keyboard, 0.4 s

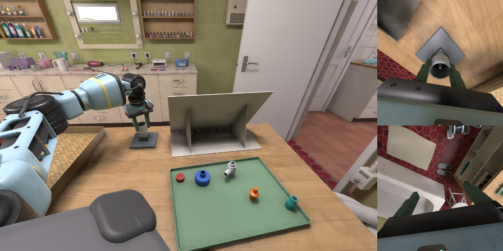R 394 219 -187, 0 100 0, -67 0 74, 110. L -217 387 609, 0 100 1, -81 1 -59, 43. Base. Head 48 32. Camera 473, 0 53 85, 100 0 0

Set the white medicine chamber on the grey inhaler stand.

L> f9 x10
